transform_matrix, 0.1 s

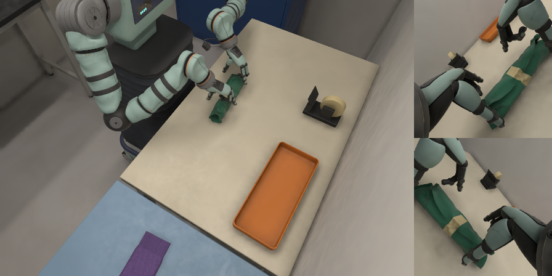R 405 -66 58, -2 8 -100, 95 30 0, 59, tips 13 -10 103, 13 85 105, 5 37 62. L 389 60 57, 0 -9 -100, -100 8 0, 65, tips 13 11 103, 16 -86 105, 4 -49 94. Base. Camera 714 -655 883, -28 44 -85, 85 53 -1
right matrix: -0.299 0.954 -0.024 0.405 0.950 0.300 0.083 -0.066 0.087 0.002 -0.996 0.058; gripper: 0.059; thumb: 0.013 -0.010 0.103; index: 0.013 0.085 0.105; middle: 0.005 0.037 0.062
left matrix: -0.081 -0.997 -0.005 0.389 -0.993 0.081 -0.089 0.060 0.089 -0.002 -0.996 0.057; gripper: 0.065; thumb: 0.013 0.011 0.103; index: 0.016 -0.086 0.105; middle: 0.004 -0.049 0.094
base: 0.000 0.000 0.000

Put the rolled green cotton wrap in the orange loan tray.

right index: 0.013 0.089 0.104; middle: 0.005 0.036 0.062
left gripper: 0.081; index: 0.018 -0.089 0.104; middle: 0.003 -0.085 0.106
